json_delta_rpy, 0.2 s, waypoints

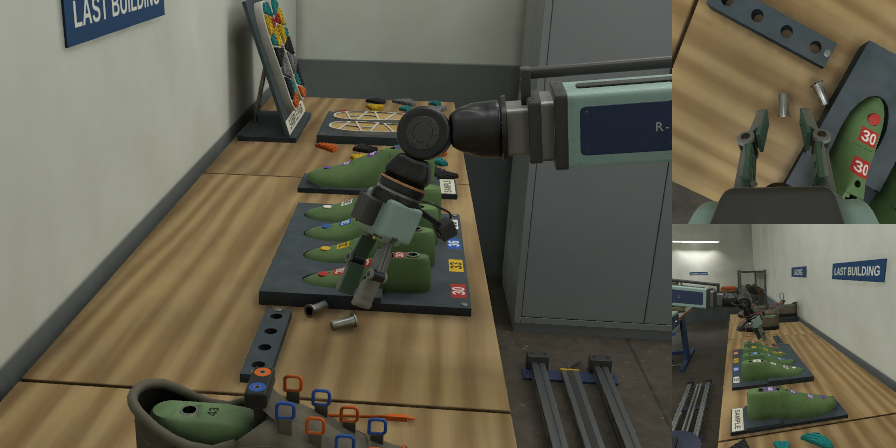R 608 10 55, 36 20 -91, 49 -87 0, 38. Camera 547 1041 517, 8 -94 -34, -100 -9 2

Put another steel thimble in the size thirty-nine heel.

{"arm": {"position": {"x": -0.7, "y": -0.1, "z": -28.1}, "rotation": {"roll": 0.2, "pitch": -0.1, "yaw": 0.0}}}
